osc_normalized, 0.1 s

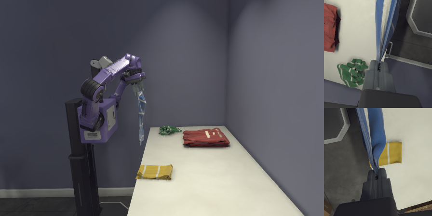R 346 -141 1267, 17 0 -98, 98 1 17, 3. L 341 128 1262, 18 1 -98, -98 -1 -18, 3. Base. Camera 559 -1463 1456, -4 98 -21, 100 4 -3

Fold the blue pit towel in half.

[0.000, 0.000, 0.000, 0.000, 0.000, 0.000, 1.00, 0.000, 0.000, 0.000, 0.000, 0.000, 0.000, 0.90, 0.000, 0.000, 0.000]
